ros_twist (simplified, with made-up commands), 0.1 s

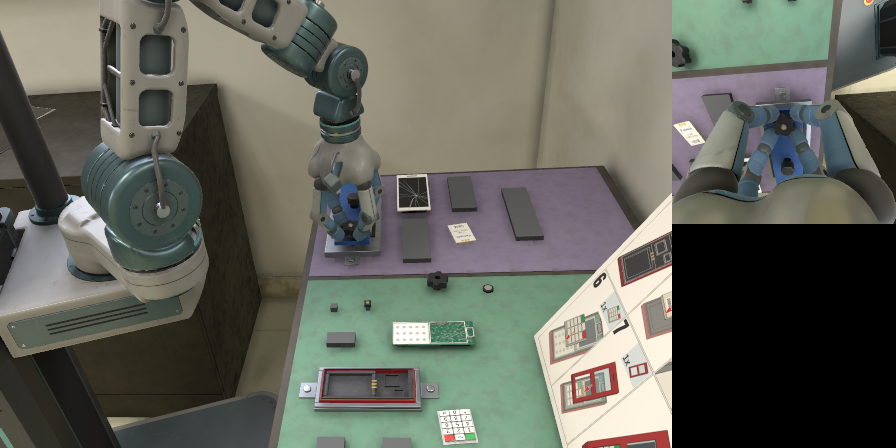R 418 -21 54, 1 1 -100, -39 92 0, 25, tips 0 -22 159, 24 0 159, 0 22 159, -25 0 159. Base. Camera 260 -788 579, 14 82 -55, 97 -23 -9

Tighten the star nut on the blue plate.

twist: {linear: {x: 0.001, y: 0.000, z: -0.004}, angular: {x: 0.01, y: 0.00, z: -2.11}}
gripper: {position: 0.008}
thumb: {thumb_x: 0.000, thumb_y: 0.038, thumb_z: -0.018}
index: {index_x: -0.058, index_y: 0.000, index_z: -0.028}
middle: {middle_x: 0.000, middle_y: -0.060, middle_z: -0.034}
ring: {ring_x: 0.062, ring_y: 0.000, ring_z: -0.033}
cmd_vel: {linear: {x: 0.000, y: 0.000}, angular: {z: 0.00}}
